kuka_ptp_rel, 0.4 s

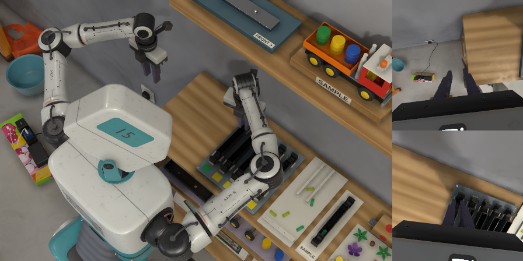R joints 100 12 -99 70 98 -85 43, 549 -47 51, 6 -1 -100, 24 -97 2, 14. L joints 101 56 -82 104 100 -105 -129, 438 281 132, 0 0 -100, 3 -100 0, 35. Torso joints 247. Base. Camera -254 -656 1734, 35 37 -86, 70 -71 -2

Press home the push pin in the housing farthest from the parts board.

R: PTP_REL {A1 0.77, A2 2.30, A3 -0.73, A4 1.76, A5 3.29, A6 -0.99, A7 9.55}
L: PTP_REL {A1 0.04, A2 -0.02, A3 0.02, A4 -0.05, A5 0.03, A6 -0.05, A7 -0.01}
